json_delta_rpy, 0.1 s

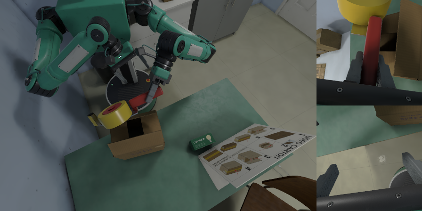R 478 183 1149, 24 43 -87, 28 -89 -36, 110. L 626 228 1180, 64 -49 -59, -71 -8 -70, 22. Base. Camera 878 248 1658, -41 2 -91, 12 99 -3

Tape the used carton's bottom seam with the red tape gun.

{"right": {"position": {"x": 3.7, "y": 4.3, "z": -8.3}, "rotation": {"roll": 1.1, "pitch": -2.2, "yaw": 3.0}}, "left": {"position": {"x": 2.9, "y": 16.3, "z": 2.3}, "rotation": {"roll": 2.2, "pitch": -2.4, "yaw": -2.0}, "grip": 0.00}}
